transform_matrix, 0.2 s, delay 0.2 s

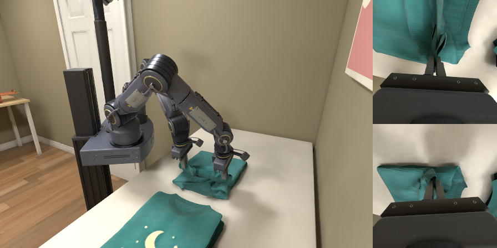R 487 -351 74, 16 22 -96, -56 -79 -27, 6. L 328 -242 73, 12 18 -98, -56 -80 -21, 5. Base. Camera 246 -1077 580, 10 93 -34, 99 -11 -1
right matrix: 0.815 -0.557 0.159 0.487 -0.579 -0.786 0.215 -0.351 0.005 -0.268 -0.963 0.074; gripper: 0.006
left matrix: 0.816 -0.565 0.122 0.328 -0.578 -0.797 0.175 -0.242 -0.002 -0.213 -0.977 0.073; gripper: 0.005
base: 0.000 0.000 0.000

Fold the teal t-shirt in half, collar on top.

right matrix: 0.815 -0.543 0.203 0.482 -0.580 -0.766 0.277 -0.360 0.005 -0.343 -0.939 0.046; gripper: 0.007
left matrix: 0.817 -0.555 0.156 0.322 -0.577 -0.786 0.224 -0.250 -0.002 -0.273 -0.962 0.045
